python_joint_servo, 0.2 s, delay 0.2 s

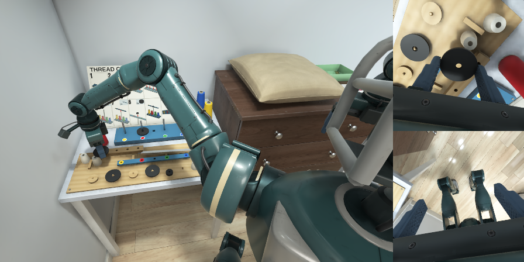R joints 123 19 -87 100 -57 97 -97, 352 -21 1063, 0 0 -100, 0 -100 0, 110. L joints 144 52 92 77 41 58 37, 59 731 847, 0 0 -100, 50 87 0, 57. Torso joints 283. Base. Camera -216 168 1417, 66 35 -66, 50 -87 4
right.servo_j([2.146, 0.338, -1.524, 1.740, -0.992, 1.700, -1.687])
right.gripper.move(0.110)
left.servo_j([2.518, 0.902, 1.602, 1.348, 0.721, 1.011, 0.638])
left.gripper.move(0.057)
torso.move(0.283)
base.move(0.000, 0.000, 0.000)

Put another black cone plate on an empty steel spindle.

left.servo_j([2.390, 0.875, 1.788, 1.121, 0.653, 1.128, 0.704])
left.gripper.move(0.051)
